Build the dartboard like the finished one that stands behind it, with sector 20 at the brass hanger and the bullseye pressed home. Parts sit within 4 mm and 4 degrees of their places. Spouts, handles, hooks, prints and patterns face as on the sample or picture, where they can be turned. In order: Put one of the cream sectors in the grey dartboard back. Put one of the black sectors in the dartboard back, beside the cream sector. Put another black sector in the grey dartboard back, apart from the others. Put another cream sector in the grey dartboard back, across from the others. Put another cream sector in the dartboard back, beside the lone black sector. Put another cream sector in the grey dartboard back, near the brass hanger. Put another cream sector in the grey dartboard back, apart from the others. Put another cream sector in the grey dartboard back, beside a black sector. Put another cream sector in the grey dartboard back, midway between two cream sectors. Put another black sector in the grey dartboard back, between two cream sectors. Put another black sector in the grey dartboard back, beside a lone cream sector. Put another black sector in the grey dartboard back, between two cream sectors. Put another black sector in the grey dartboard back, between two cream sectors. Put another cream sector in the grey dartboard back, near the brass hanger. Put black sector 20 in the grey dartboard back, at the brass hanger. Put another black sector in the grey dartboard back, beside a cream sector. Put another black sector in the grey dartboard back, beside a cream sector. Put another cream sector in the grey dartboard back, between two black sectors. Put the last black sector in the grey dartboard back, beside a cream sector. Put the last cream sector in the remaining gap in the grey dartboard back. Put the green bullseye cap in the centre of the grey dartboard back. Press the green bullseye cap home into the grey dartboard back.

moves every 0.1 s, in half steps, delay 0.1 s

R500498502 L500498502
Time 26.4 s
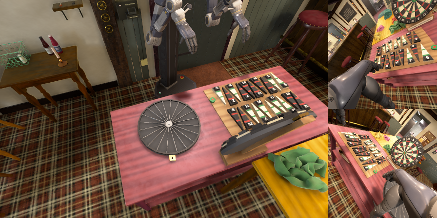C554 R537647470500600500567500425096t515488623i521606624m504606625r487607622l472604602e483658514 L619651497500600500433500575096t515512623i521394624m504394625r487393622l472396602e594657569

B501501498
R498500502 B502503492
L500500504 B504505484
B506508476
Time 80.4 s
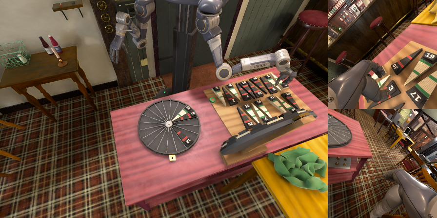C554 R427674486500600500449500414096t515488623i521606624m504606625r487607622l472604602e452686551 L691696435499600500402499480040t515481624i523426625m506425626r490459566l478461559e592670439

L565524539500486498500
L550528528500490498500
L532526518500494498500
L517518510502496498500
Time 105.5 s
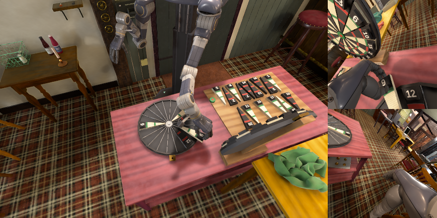C554 R426674486500600500449500414096t515488623i521606624m504606625r487607622l472604602e452686551 L548701347505600497416506554020t515471624i524436625m507436625r490457556l478458551e537673438

L500520500
L496520502
L491516509
L483510512
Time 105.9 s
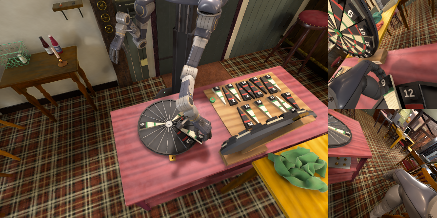C554 R426674486500600500449500414096t515488623i521606624m504606625r487607622l472604602e452686551 L547705347505600497416506554020t515471624i524436625m507436625r490457556l478458551e538674439

L478506515
L474502519
L474500519
L476500515
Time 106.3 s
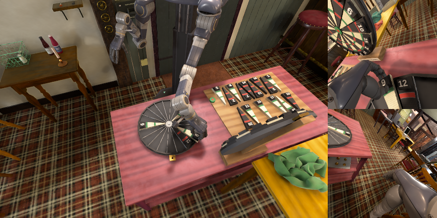C554 R426674486500600500449500414096t515488623i521606624m504606625r487607622l472604602e452686551 L542707351505600496416506554020t515471624i524436625m507436625r490457556l478458551e536675441

L483498512
L489500509
L495502505502500504500
L500506502503500506500
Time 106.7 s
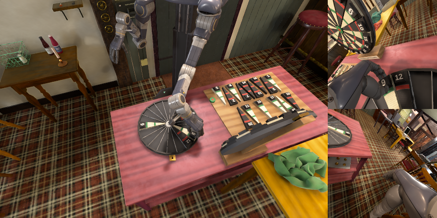C554 R426674486500600500449500414096t515488623i521606624m504606625r487607622l472604602e452686551 L538707353505600497416506554020t515471624i524436625m507436625r490457556l478458551e535675443

L504508500503500506500
L506508499503500506500
L504506500502500504500
hold
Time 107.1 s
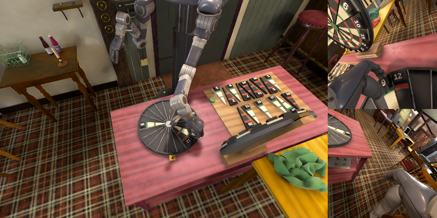C554 R426674486500600500449500414096t515488623i521606624m504606625r487607622l472604602e452686551 L539709352500600499416501554020t515471624i524436625m507436625r490457556l478458551e536675442

L502500502500500502500
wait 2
Lt501482495i499508498m499509497
L502498502t500494499i500503499m499503499
Lt500501500i500499500m500499500
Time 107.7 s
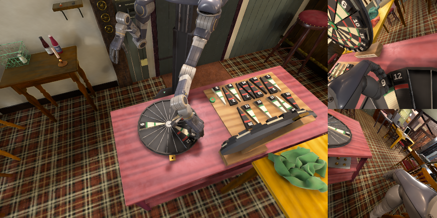C554 R426674486500600500449500414096t515488623i521606624m504606625r487607622l472604602e452686551 L539709352499600499416500554022t515472625i524435625m507435626r490457556l478458551e536675442

L500496502t500502500i500498500m500498500
L500490502t500503500i500497500m501497500
L502484502t500503500i500496500m500496500
L502478500t500505500i500494500m500494500r500502504l500502504
L502470502l500501503
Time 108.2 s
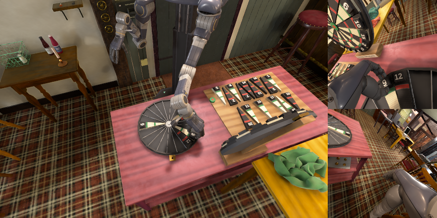C554 R426674486500600500449500414096t515488623i521606624m504606625r487607622l472604602e452686551 L539707353499600499416500554029t515476625i524431625m507431626r490457556l478458551e535675442

L507462507500498500500m499497500r500502507l501502506
L514458513500494500500r500500504
L527462521502488500500r500500503l500500503
L540470532502482500500r500500502l500500502
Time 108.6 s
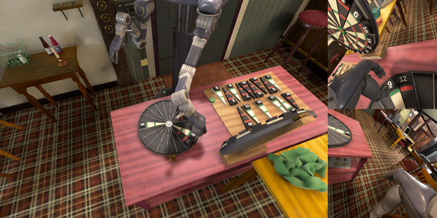C554 R426674486500600500449500414096t515488623i521606624m504606625r487607622l472604602e452686551 L541699354500600499414500551036t515479625i524428625m506428626r490459562l479461557e535674441

L555480544500474500500r500500502l500500502
L571488556500466500500r500500502e506514517
L584494567500460500500r500500502
L593498574502456500500
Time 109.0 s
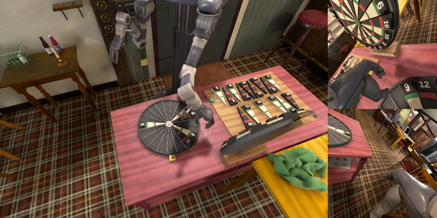C554 R426674486500600500449500414096t515488623i521606624m504606625r487607622l472604602e452686551 L555695365499600499405500531037t515479625i524428625m506428626r490459565l478461559e537677445

L598500577502454500500r500501501
L598500577500454500500
L598500577500454500500e510510513
L597500575502452500500e487498506
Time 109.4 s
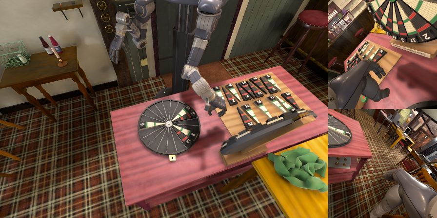C554 R426674486500600500449500414096t515488623i521606624m504606625r487607622l472604602e452686551 L576695381499600499400499496037t515479625i524428625m506427626r490460566l478461559e541681449

L597500575502454498500l500500501e471488495
L597500575502454498500e466480484
L596500577502454500500e470472469
L596500577502454500500e491476461
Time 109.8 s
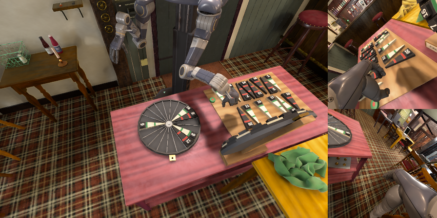C554 R426674486500600500449500414096t515488623i521606624m504606625r487607622l472604602e452686551 L598695398499600500408499460037t515479625i524428625m506427626r490460566l478461560e535677446

L598500577502454498500e519484459
L599500575500454498500
L597500575500454500500
L598500577500454500500
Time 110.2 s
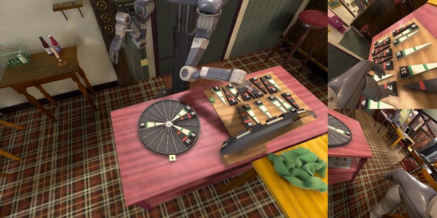C554 R426674486500600500449500414096t515488623i521606624m504606625r487607622l472604602e452686551 L620695415499600500428499430037t515479625i524428625m506427626r490460566l478461560e543673436

L598500577500454498500
L596500577502454498500
L595500575500454500500
L598500577500454500500
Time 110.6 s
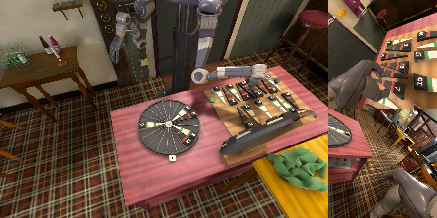C554 R426674486500600500449500414096t515488623i521606624m504606625r487607622l472604602e452686551 L639695430499600500453500412037t515479625i524428625m506427626r490460566l478461560e556670428

L598500579500454498500
L596500577500454498500e616454491
L596502577500454498500e622450506
L594504578500456498500e626450526
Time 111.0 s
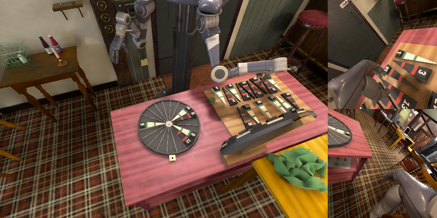C554 R427674486500600500449500414096t515488623i521606624m504606625r487607622l472604602e452686551 L661695446499600500488500401037t515479625i524428625m506427626r490460566l478461560e581660423

L585514573500460498500
L574522562500464498500
L558526548500472500500
L543528537500480500500
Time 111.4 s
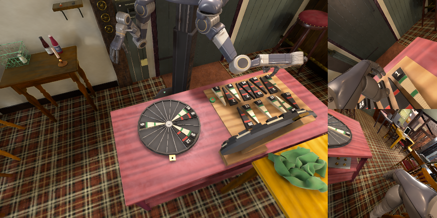C554 R427674486500600500449500414096t515488623i521606624m504606625r487607622l472604602e452686551 L682699462499600500522500402037t515479625i524428625m506427626r490460566l478461560e612648435

L527526525500486498500
L516518514500492498500
L507510505500496500500
L502504502
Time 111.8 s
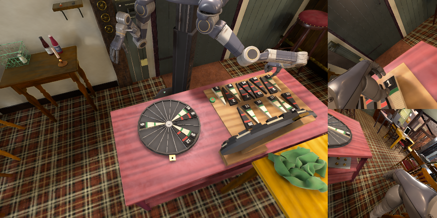C554 R427674486500600500449500414096t515488623i521606624m504606625r487607622l472604602e452685551 L688704467500600500531500405037t515479625i524428625m506427626r490460566l478461560e618646441

L500500502
hold
hold
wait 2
L496498500
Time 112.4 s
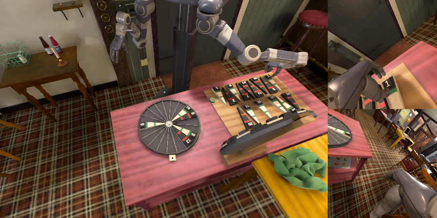C554 R427674486500600500449500414096t515488623i521606624m504606625r487607622l472604602e452685551 L688705467500600500532500405037t515479625i524428625m506427626r490460566l478461560e619645442

hold
hold
hold
L498506502
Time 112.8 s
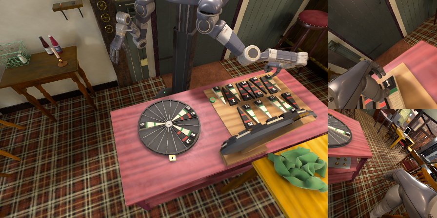C554 R427674486500600500449500414096t515488623i521606624m504606625r487607622l472604602e452685551 L688705467499600500532500405037t515479625i524428625m506427626r490460566l478461560e619646442

L498512502
L500516502
L500518500
L500516500
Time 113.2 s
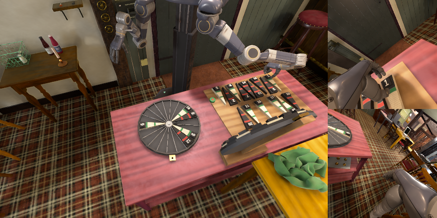C554 R427674486500600500449500414096t515488623i521606624m504606625r487607622l472604602e452685551 L688708467499600500532500405037t515479625i524428625m506427626r490460566l478461560e619646443

L498510502
L498506502
hold
hold
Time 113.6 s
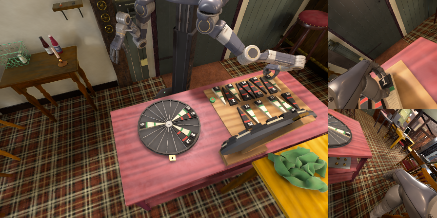C554 R427674486500600500449500414096t515488623i521606624m504606625r487607622l472604602e452685551 L688710467500600500532500405037t515479625i524428625m506427626r490460566l478461560e619647444

Lt500495500i500504500m500505500
Lt500494500i500505500m500506500
Li500505500m500506500
Lt500495500i500505500m500501500
Lt500495500i500505500
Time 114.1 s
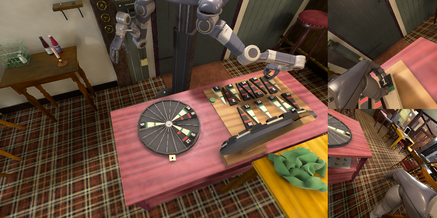C554 R427674486500600500449500414096t515488623i521606624m504606625r487607622l472604602e452686551 L688710467500600500532500405026t515474625i524433625m506433626r490460566l478461560e619647444

Lt500495500i500506500
Lt500498499i499502499m500502499
Lt501490497i499505498m500506498r500500499l501500499
Lt502481494i498509497m500510497r500500497l501500497
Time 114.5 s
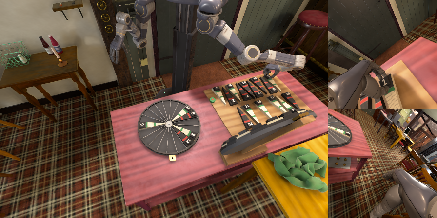C554 R427674486500600500449500414096t515488623i521606624m504606625r487607622l472604602e452686551 L688710467500600500532500405023t515472625i524434625m506434625r490460566l478461560e619647444

Lt503476492i498512497m500511496
Lr500500497
L498492502i498512496m499511496r500500497l501500498
L498486502t502478492l501500498
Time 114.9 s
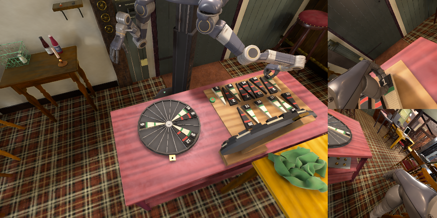C554 R427674486500600500449500414096t515488623i521606624m504606625r487607622l472604602e452686551 L688710467499600500532500405021t515471624i523435626m507435625r490460562l479461557e619647444

L500478502r500500497l500500498
L498468502r500500497l500500498
L494458499500502498500
L491454495500504498500m500510496r500499497l500499498
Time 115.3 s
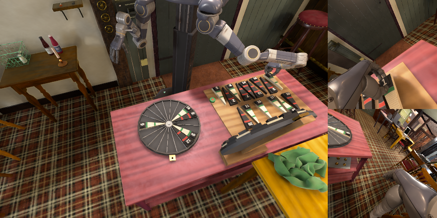C554 R427674486500600500449500414096t515488623i521606624m504606625r487607622l472604602e452685551 L688703467500600500531500405021t515471624i523435625m506435625r490460559l479460554e618646441

L483458490500508500500e476500467
L478466486500512500500e472504463
L481476488500510500500r499499499l500499498e474504471
L487484493500506500500
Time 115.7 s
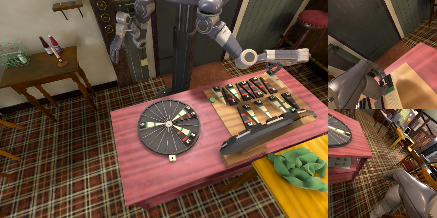C554 R427674486500600500449500414096t515488623i521606624m504606625r487607622l472604602e452686551 L684696464500600500524500403021t515471624i523435625m507435625r490459557l479459552e612647434

L494492499
Lr500498499
hold
L498498502
hold
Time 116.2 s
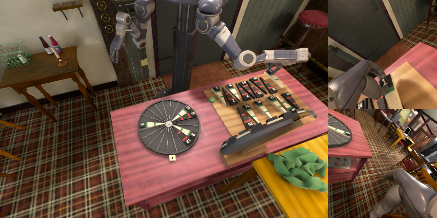C554 R427674486500600500449500414096t515488623i521606624m504606625r487607622l472604602e452686551 L683695463500600500523500403021t515471624i523435625m507435625r490457556l478459551e611647433

hold
L494498499500504500500
L485498492500508500500
L474498481500514500500
L461498472500522500500
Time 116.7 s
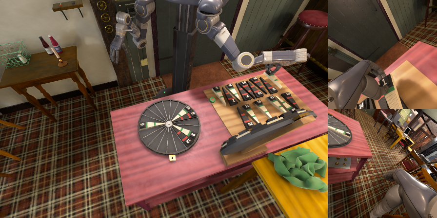C554 R427674486500600500449500414096t515488623i521606624m504606625r487607622l472604602e452686551 L681695462500600500519500402021t515471624i523435625m507435625r490457556l478459551e608648431

L443500462500530500500
L430498452500536500500
L417498441500544502500
L408498434500550502500e376548488
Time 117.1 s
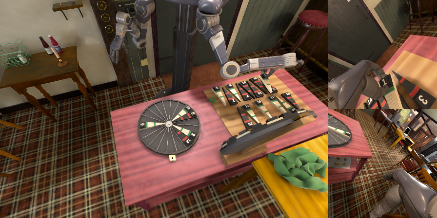C554 R427674486500600500449500414096t515488623i521606624m504606625r487607622l472604602e452686551 L665695450500600500489500401021t515471624i523435625m507435625r490457556l478459551e584660424

L404498433500552500500e373546503
L404498433498552500500
L404500433498552502500
L406498432500552502500
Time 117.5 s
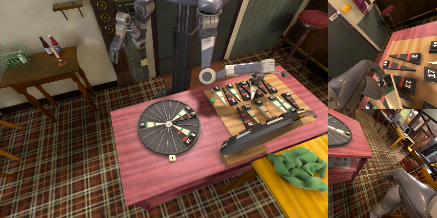C554 R426674486500600500449500414096t515488623i521606624m504606625r487607622l472604602e451686551 L646695436501600500455500411021t515471624i523435625m507435625r490457556l478459551e563668426

L405498430500552502500
L405500428500552500500
L403500431500552500500
L403498431500554502500e448518558
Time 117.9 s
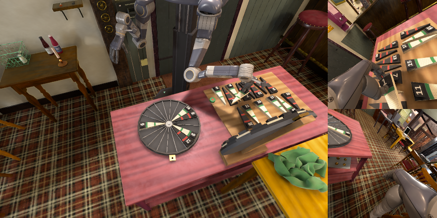C554 R426674486500600500449500414096t515488623i521606624m504606625r487607622l472604602e451686551 L624695421501600500423501436021t515471624i523435625m507435625r490457556l478459551e544676439

L405498430498552502500
L405500430498552502500
L405500430500552502500
L405500430500552502500
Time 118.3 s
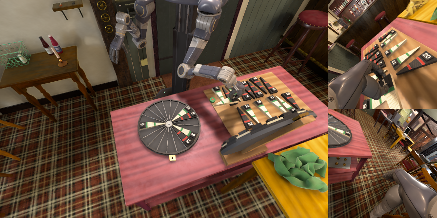C554 R426674486500600500449500414096t515488623i521606624m504606625r487607622l472604602e452686551 L600694403501600500403501477021t515471624i523435625m507435625r490457556l478459551e534681454

L405500430500552502500
L405498430500552502500
L405498430498552500500
L405500430498554500500
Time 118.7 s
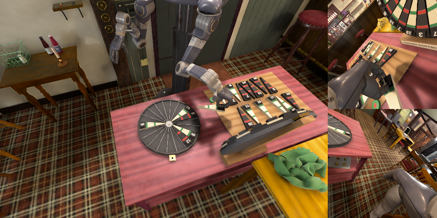C554 R426674486500600500449500414096t515488623i521606624m504606625r487607622l472604602e452686551 L578694387501600500402500518021t515471624i523435625m507435625r490457556l478459551e532681458

L407500430500554502500t501478493i500511497m499511496e479488496
L407498430500552502500e477486491
L405498430498552500500e481486488
L405498430498552500500
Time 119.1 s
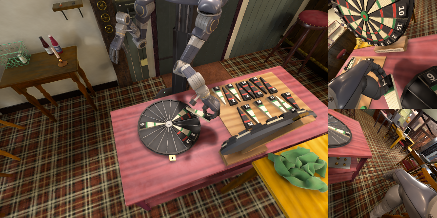C554 R426674486500600500449500414096t515488623i521606624m504606625r487607622l472604602e452686551 L556695372501600500417500556021t514471624i525436625m506435625r490457556l478459551e527678457

L406498432498552502500
L408498432498552502500
L407498430498552500500
L407498430498552500500
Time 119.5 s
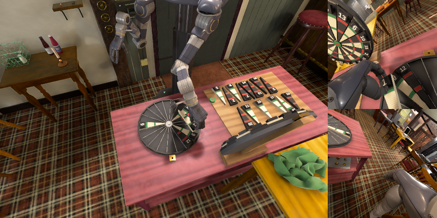C554 R426674486500600500449500414096t515488623i521606624m504606625r487607622l472604602e452686551 L537694358500600500442500582021t514471624i525436625m506435625r490457556l478459551e524675453

L407500430500552502500
L409500430500554502500
L409500430498554502500t503477492i498510497
L410502432496550502500e492452449
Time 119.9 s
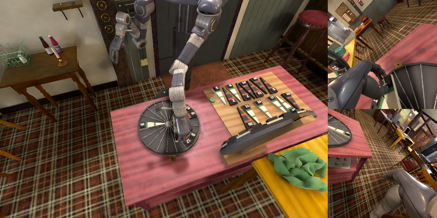C554 R426674486500600500449500414096t515488623i521606624m504606625r487607622l472604602e452686551 L515695343501600501480499598021t514471624i525436625m506435625r490457556l478459551e522668443

L418506437496546502500e496450450
L429512446494540503500e504454451
L447516458494532501500e510464461
L462518468494524501500e510472469
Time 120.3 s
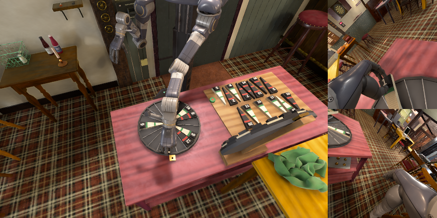C554 R426674486500600500449500414096t515488623i521606624m504606625r487607622l472604602e452686551 L496698329500600498516502599021t514471624i525436625m506435625r490457556l478459551e521655430

L475516479494516503500
L487510489496508502500t504478493
L496506496498504502500
hold
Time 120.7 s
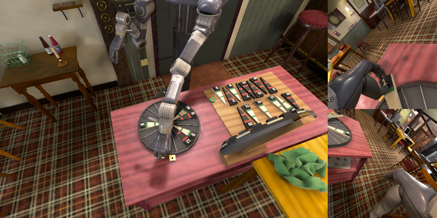C554 R426674486500600500449500414096t515488623i521606624m504606625r487607622l472604602e451686551 L491700325499600496525505597021t515471624i525436625m506435625r490457556l478459551e523652427

hold
L502498500
hold
L502498502
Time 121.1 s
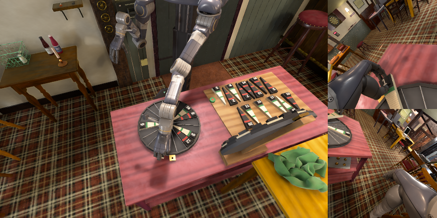C554 R426674486500600500449500414096t515488623i521606624m504606625r487607622l472604602e451686551 L491701325499600496525505597021t516471624i525436625m506435625r490457556l478459551e523652427

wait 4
L504498502
L504498504
L504498504
hold
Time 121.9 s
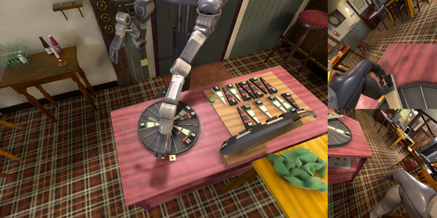C554 R426674486500600500449500414096t515488623i521606624m504606625r487607622l472604602e451686551 L492701325499600495525505597021t516471624i525436625m506435625r490457556l478459551e523653427

hold
L504506502498500500500
L504514502496502500500
L504518502
